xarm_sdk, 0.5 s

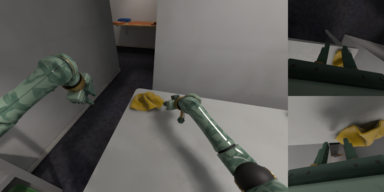R 710 -88 53, 68 33 -65, -43 90 0, 39. L 556 284 192, 43 1 -90, 90 0 43, 33. Base. Head 6 40. Camera 196 9 530, 76 8 -64, 10 -99 0
right.set_servo_cartesian([710.4, -87.8, 52.7, -179.9, 49.1, -154.3])
right.set_gripper_position(302)
left.set_servo_cartesian([555.8, 283.5, 191.6, 154.8, -0.4, 89.9])
left.set_gripper_position(252)
base.move(0.0, 0.0, 0.0)
head.move(6.0, 39.9)

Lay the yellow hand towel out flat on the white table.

right.set_servo_cartesian([737.6, -71.3, 52.0, -180.6, 43.7, -168.3])
left.set_servo_cartesian([555.9, 283.6, 191.5, 154.8, -0.4, 89.9])
base.move(0.1, 0.0, 0.0)
